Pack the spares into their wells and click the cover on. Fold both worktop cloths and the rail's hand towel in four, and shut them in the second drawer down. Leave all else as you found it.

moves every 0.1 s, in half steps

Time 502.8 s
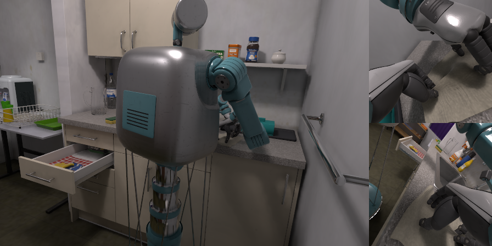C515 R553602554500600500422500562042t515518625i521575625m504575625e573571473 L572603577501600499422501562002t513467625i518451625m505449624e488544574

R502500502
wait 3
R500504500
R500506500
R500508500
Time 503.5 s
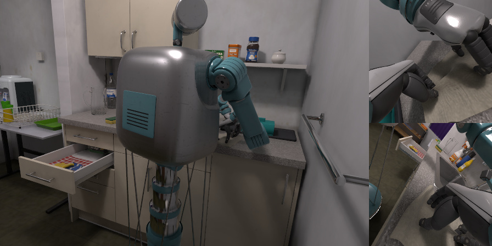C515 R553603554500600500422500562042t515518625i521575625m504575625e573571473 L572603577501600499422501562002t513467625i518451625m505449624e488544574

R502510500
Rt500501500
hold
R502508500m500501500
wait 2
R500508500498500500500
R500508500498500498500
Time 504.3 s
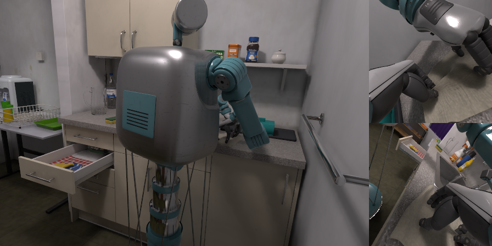C515 R553603554500600500422500562042t515518625i521575625m504575625e573571473 L572603577501600499422501562002t513467625i518451625m505449624e488544574

hold
Rt500501499
hold
hold
Rt500501500m500501501
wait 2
Rt500504500i500495500m500495500
R502508500t500510500i500489500m500489500
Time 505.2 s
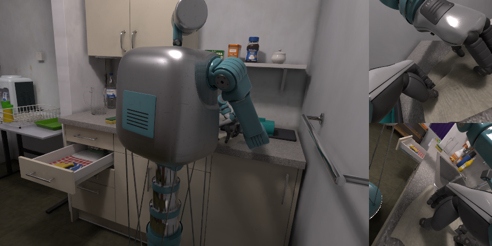C515 R553603555500600500422500562040t515519624i521575625m504575625e573571473 L572603577501600499422501562002t513467625i518451625m505449624e488544574

Rt500508500i500492500m500492500
Rt500507499i500495499m500498499
Rt501514496i499491497m500496498
Rt502519494i499487496m500494498
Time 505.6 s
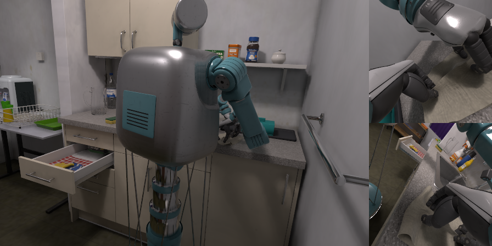C515 R553603555500600500422500562020t515531623i521565624m504566624e573571474 L572603577501600499422501562002t513467625i518451625m505449624e488544574

R502508498
Rt501509498i500494499m500496500
R502506500i500496499m500497500
R502508500t500506499i500495499m500497500
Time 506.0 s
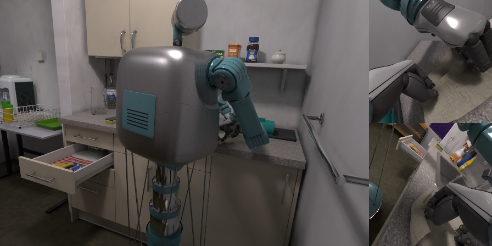C515 R553603555501600500422501562001t517542620i520557623m504560623e573571473 L572603577501600499422501562002t513467625i518451625m505449624e488544574

Ri500494499m500497500
Rt500503500i500496500m500499501
Rt500500501i500498500
Rt499498501i500499501
Rt499497501i500500501m500501501
Rt499496501i500501501
Rt499497501m500501501
Rt499496501i501503501
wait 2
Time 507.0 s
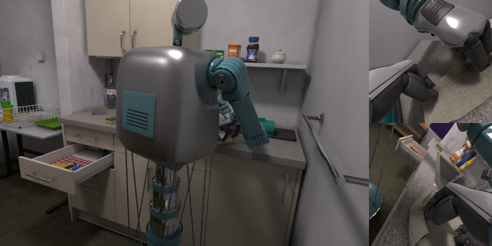C515 R553603555500600500422500562003t516538622i521556624m504558624e573571474 L572603577501600499422501562002t513467625i518451625m505449624e488544574

R502510498t500496501m500502501
Rt500499501i500502501m500501501
R502508498t500506499i500497500m500499500
R502506498t501513496i499493498m500496499
Rt502515494i499491496m500495498
Rt502514494i499491496m500495498
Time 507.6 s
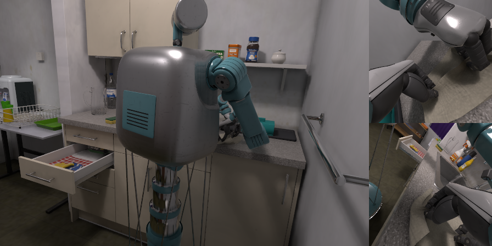C515 R553603555501600500422501562000t516541622i520555624m504555623e573571474 L572603577501600499422501562002t513467625i518451625m505449624e488544574

Rm500496499
hold
Ri500490497
Rt502514495
Ri500489496
Rt501515494m500496498
hold
Ri499489496
Rt501515494
hold
R502506498 L500506500
R502498498 L500498500
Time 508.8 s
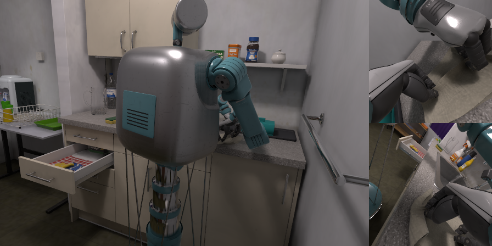C515 R553603555501600500422501562000t516541623i521555624m504554624e573571474 L572603577501600499422501562002t513467625i518451625m505449624e488544574

R502490500498502500500t502516494 L500492502500502500500
R502484500500502502500 L500486502t504474491
R500480500502502502500m501496499 L500480500498502498500
R500482500502502502500i499488495 L498480500
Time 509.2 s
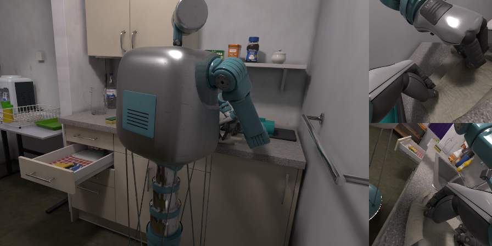C515 R553600554500600500422500563000t516541623i521555625m504553624e573570474 L572599577501600498423502563002t513467625i518451625m505449624e488543575

R500482500500502502500 L500482500500502498500
R500482500500502502500t502516493i500487495m500496498 L500482500
R500482500500502502500 L500482500500502500500
R500482500500502502500 L500482500
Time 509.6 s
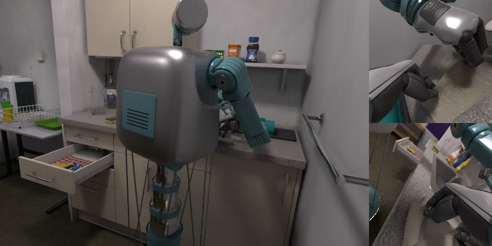C515 R553596554498600500423498564000t516541623i522555625m504553624e574570474 L572595577502600498423502564002t513467625i518451625m505449624e487542576

R500484500502502502500t501517493m500496498 L500486500498502500500
hold
R500498500500500500500 L500498500
hold
hold
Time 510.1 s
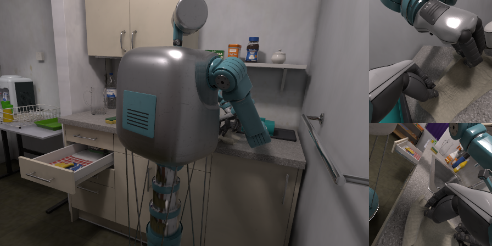C515 R553594554498600501424498565000t515542623i522554625m504553624e574569474 L572594577502600498424503565002t513467625i518451625m505449624e487542577

R500510500 L500510500
R498518502 L500518500502500498500
R498524502500500498500 L500524500
R498524500 L500524500
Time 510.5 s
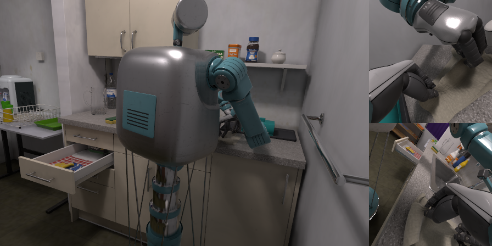C515 R553597555498600501424498565000t515542623i522554625m504553624e574570473 L572597577503600498424503565002t513467625i518451625m505449624e487543576

R500524500500500498500 L500524498
R500520500 L500520498
R498512500500500498500 L500512500
hold
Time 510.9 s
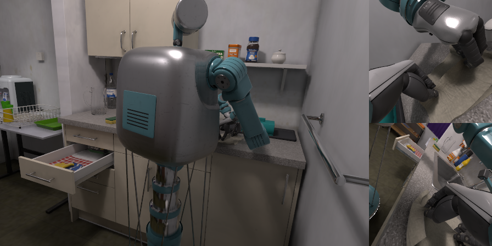C515 R553601555500600501424499565000t515542623i522554625m504553624e573571473 L572601577503600498424503565002t513467625i518451625m505449624e488544575

R500500500
hold
Rt502515493
Rt501505498i499498499m500504501
Rt500484502i499516501m500520502
Rt500469502i499528501m500528502
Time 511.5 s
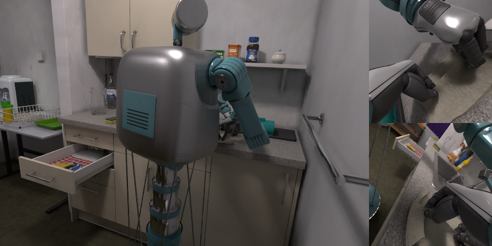C515 R553601555500600501424499565000t515542623i522555625m504556624e573571473 L572601577503600498424503565002t513467625i518451625m505449624e488544575

Rt500469501i500527500m500521500
Rt500481500m500514500
Rm500506499
hold
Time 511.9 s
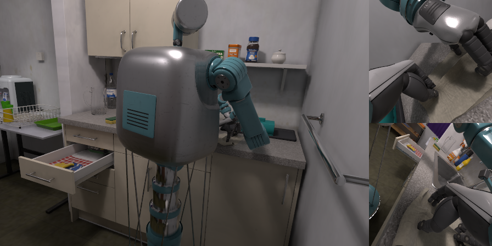C515 R553601555500600501424499565059t515510624i522584625m504583626e573571473 L572601577503600498424503565002t513467625i518451625m505449624e488544575

Rm500501500
hold
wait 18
R497500496
R494500491
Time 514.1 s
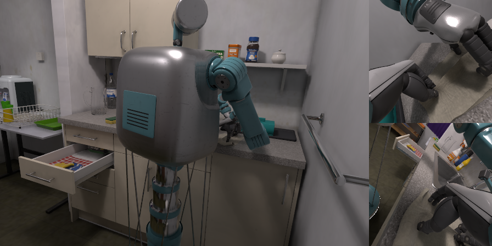C515 R553601554500600501424499565060t515509625i522584625m504584625e573571473 L572601577503600498424503565002t513467625i518451625m505449624e488544575

R492502487498498500500
R492502487
R492502489500498500500
R492500489
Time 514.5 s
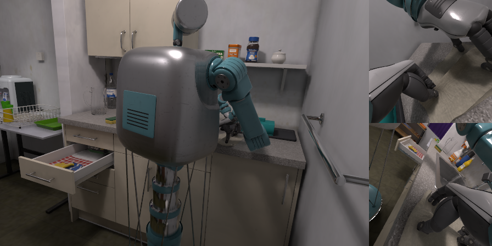C515 R551601552500600500423500564060t515509625i522584625m504584625e573572471 L572601577503600498424503565002t513467625i518451625m505449624e488544575

R494500489500498500500
R494500489
R492502489500498500500
R492502489
